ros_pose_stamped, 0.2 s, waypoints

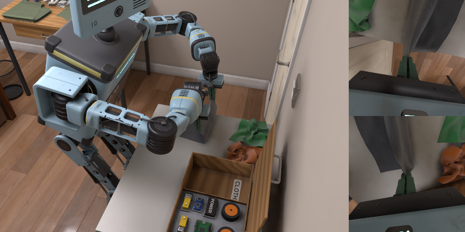R 443 41 88, 13 1 -99, 99 -4 13, 2. L 460 257 91, 14 0 -99, -99 4 -14, 3. Base. Camera 643 -932 1096, -22 69 -69, 96 29 -2
right_pose: {position: {x: 0.4426, y: 0.0410, z: 0.0881}, orientation: {x: 0.718, y: 0.692, z: 0.050, w: 0.044}}
right_gripper: {position: 0.0020}
left_pose: {position: {x: 0.4602, y: 0.2567, z: 0.0913}, orientation: {x: -0.691, y: 0.719, z: -0.050, w: 0.050}}
left_gripper: {position: 0.0028}
base: {forward: 0.0000, left: 0.0000, turn_left: 0.000}

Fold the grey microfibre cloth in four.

right_pose: {position: {x: 0.3979, y: 0.0516, z: 0.0548}, orientation: {x: 0.722, y: 0.686, z: 0.068, w: 0.059}}
right_gripper: {position: 0.0000}
left_pose: {position: {x: 0.4251, y: 0.2661, z: 0.0585}, orientation: {x: -0.672, y: 0.729, z: -0.090, w: 0.097}}
left_gripper: {position: 0.0050}
base: {forward: -0.0004, left: 0.0004, turn_left: 0.000}
